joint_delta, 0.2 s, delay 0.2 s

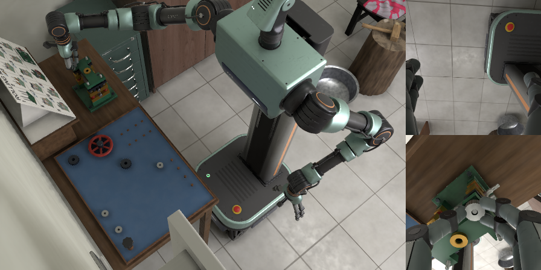R joints 29 52 66 45 -103 107, 479 -611 977, -1 1 -100, -59 -81 0, 14, tips 0 -16 145, 12 15 145, -12 15 146. L joints -57 21 118 13 -60 101, 93 310 714, 0 0 -100, 0 -100 0, 126, tips 0 75 145, 12 -74 147, -12 -74 147. Torso joints 772. Base. Camera 757 541 2446, -30 -35 -89, -79 62 2

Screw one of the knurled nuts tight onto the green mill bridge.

R494505508507500992486t500524488i500483493m500482492 L499501500501502500500 B500500500
